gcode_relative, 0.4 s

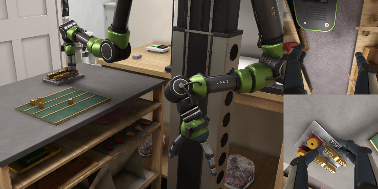R 29 -715 63, 0 0 -100, 53 85 0, 37, tips 0 -26 145, 12 28 146, -12 28 147. L 224 190 -15, 0 0 -100, 0 100 0, 126, tips 0 75 145, 12 -74 147, -12 -74 147. Base. Camera 956 642 533, -69 -63 -36, -68 74 0

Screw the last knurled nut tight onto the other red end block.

T1 G91 G1 X0.2 Y-0.4 Z-0.3 A0.0 B0.0 C0.0 S50.2
T1 M100 (thumb) 0.0 -1.8 -0.1
T2 G91 G1 X0.3 Y-0.3 Z0.0
M100 (base) 0.2 -0.1 0.0
